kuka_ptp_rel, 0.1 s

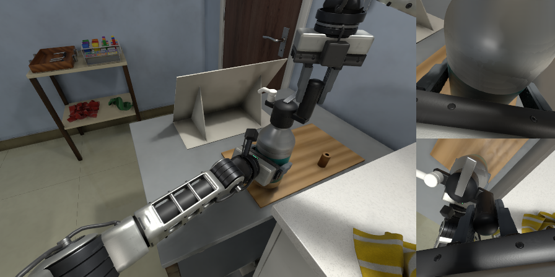R joints 109 62 -88 98 -78 107 64, 427 -323 1111, 0 0 -100, -44 -90 0, 30. L joints 46 -15 -72 59 -152 20 12, 470 -307 898, 43 -84 -34, -89 -45 0, 93. Torso joints 427. Base. Head -15 40. Camera 122 -22 1309, 74 -20 -64, -26 -97 0

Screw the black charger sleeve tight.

R: PTP_REL {A1 0.25, A2 0.09, A3 -0.35, A4 -0.06, A5 0.12, A6 -0.15, A7 11.99}
R: GRIP(0.2)
L: PTP_REL {A1 0.02, A2 -0.04, A3 -0.01, A4 -0.07, A5 0.02, A6 -0.01, A7 -0.01}
L: GRIP(83.2)
